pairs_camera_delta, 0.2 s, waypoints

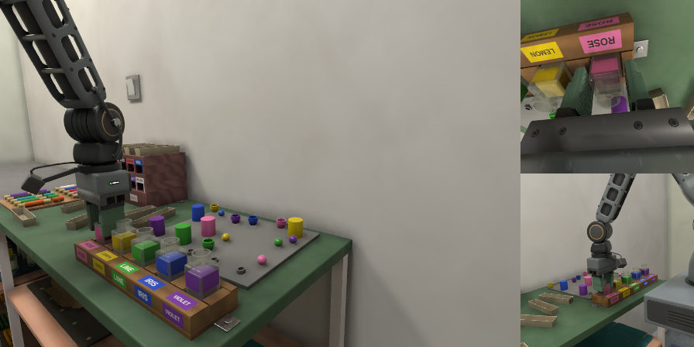R -287 96 553, 1 98 18, -78 -10 61, 40. Base. Camera 250, -1 -98 -18

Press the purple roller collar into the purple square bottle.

position x=+1 y=-22 z=-3 grip=+8
